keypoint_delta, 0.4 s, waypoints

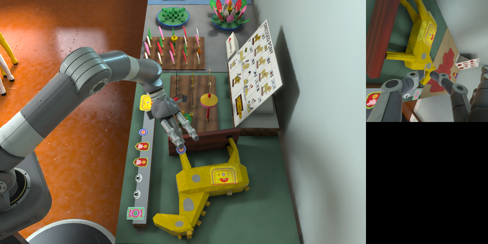R -28 1056 763, 39 69 -61, 32 -72 -62, 13, tips 0 -19 176, 30 125 157, 0 17 178, -30 125 157. Base. Camera 1266, -1 78 63, 100 1 0

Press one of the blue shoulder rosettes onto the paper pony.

R575526433453514500445512486t500499499i500500500m500500500r500499501
